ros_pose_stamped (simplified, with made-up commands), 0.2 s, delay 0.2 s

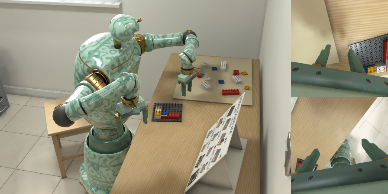R 404 -410 234, 1 1 -100, -55 -83 -1, 110. L 447 150 71, 0 0 -100, -23 -97 0, 46. Base. Camera 971 -1417 1144, -37 74 -56, 91 42 -5
right_pose: {position: {x: 0.4039, y: -0.4105, z: 0.2337}, orientation: {x: -0.958, y: 0.288, z: -0.002, w: 0.003}}
right_gripper: {position: 0.1100}
left_pose: {position: {x: 0.4469, y: 0.1501, z: 0.0714}, orientation: {x: -0.993, y: 0.115, z: -0.001, w: 0.001}}
left_gripper: {position: 0.0459}
base: {forward: 0.0000, left: 0.0000, turn_left: 0.000}

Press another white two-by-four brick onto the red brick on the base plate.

right_pose: {position: {x: 0.4039, y: -0.4105, z: 0.2336}, orientation: {x: -0.958, y: 0.288, z: -0.002, w: 0.003}}
left_pose: {position: {x: 0.4775, y: 0.2375, z: 0.0714}, orientation: {x: -0.964, y: 0.266, z: 0.001, w: 0.002}}
base: {forward: 0.0002, left: 0.0002, turn_left: 0.000}
